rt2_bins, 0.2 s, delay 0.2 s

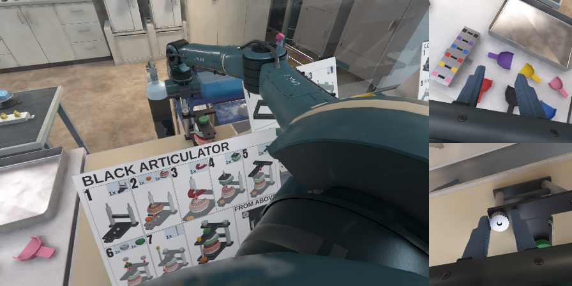R 573 -464 985, 0 1 -100, -52 -85 0, 31. L 541 388 1139, 68 -19 -71, -26 -97 0, 43. Base. Head -49 43. Camera 84 -62 1417, 48 -55 -69, -75 -66 0

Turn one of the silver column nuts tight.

0 128 128 127 127 127 213 184 128 128 128 128 128 128 155 128 128 128 128 128
